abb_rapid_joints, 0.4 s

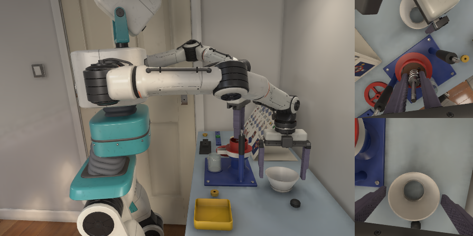R joints 90 9 -121 50 -69 67 142, 595 -122 53, 0 0 -100, 96 -27 0, 128. L joints 104 10 -110 81 107 -75 27, 485 18 167, 0 0 -100, -64 -77 0, 26. Torso joints 366. Base. Camera 186 -839 495, 6 96 -27, 99 -8 -6
T_ROB_R: MoveAbsJ [90.1,8.9,-120.7,49.5,-68.8,67.4,142.0], vmax, fine, tool0;
T_ROB_R: g_MoveTo 127.7;
T_ROB_L: MoveAbsJ [103.9,10.2,-110.3,81.3,106.8,-75.1,26.7], vmax, fine, tool0;
T_ROB_L: g_MoveTo 25.6;
Set_torso [366.1];
Set_base [0.0,0.0,0.0];

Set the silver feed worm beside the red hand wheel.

T_ROB_R: MoveAbsJ [96.0,11.3,-118.1,55.2,-69.1,71.9,128.7], vmax, fine, tool0;
T_ROB_R: g_MoveTo 87.7;
T_ROB_L: MoveAbsJ [107.4,10.9,-106.9,80.9,109.3,-80.0,26.0], vmax, fine, tool0;
T_ROB_L: g_MoveTo 0.0;
